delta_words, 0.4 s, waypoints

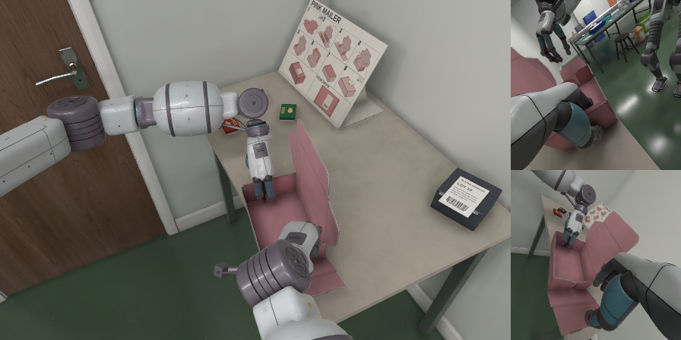R 43 718 401, 16 99 7, 34 -12 93, 54, tips 21 21 153, 30 96 154, 5 96 154. L -45 838 706, 2 100 -4, -24 4 97, 3, tips 23 -49 151, 31 -72 153, 6 -73 152. Base. Camera 864, -5 72 69, 100 7 0

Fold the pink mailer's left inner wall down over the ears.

R left 6 up 7 near 31 tipaway 1 cw 18 tipleft 3 open 1t500500500i500500500m500500500 L down 5 away 1 tipnear 1 close 3t499476489i498519492m501513493 B501500500
